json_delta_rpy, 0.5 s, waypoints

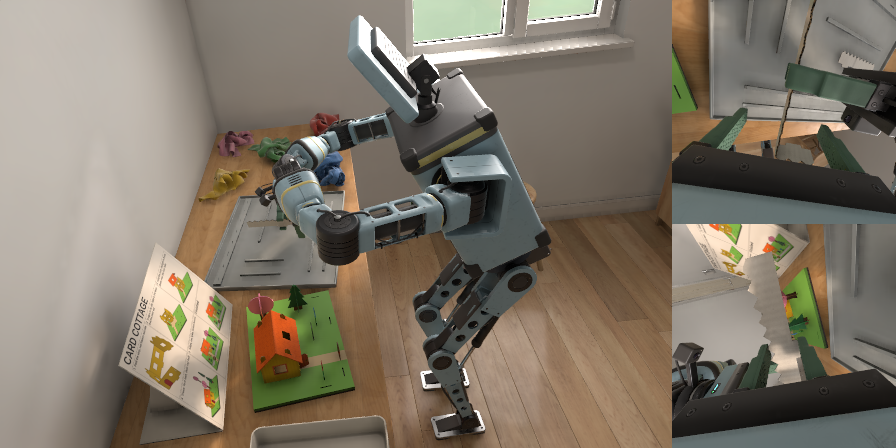R 543 5 177, 8 93 -37, -3 -37 -93, 38. L 480 13 183, -4 -37 -93, -8 -93 37, 98. Base. Camera 351 1296 1036, 2 -82 -57, -99 4 -10

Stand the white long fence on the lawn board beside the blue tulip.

{"right": {"position": {"x": 0.0, "y": 0.1, "z": 0.0}, "grip": 0.00}, "left": {"position": {"x": -0.3, "y": 1.7, "z": -0.9}, "rotation": {"roll": 0.0, "pitch": 0.0, "yaw": 0.1}, "grip": 0.20}}
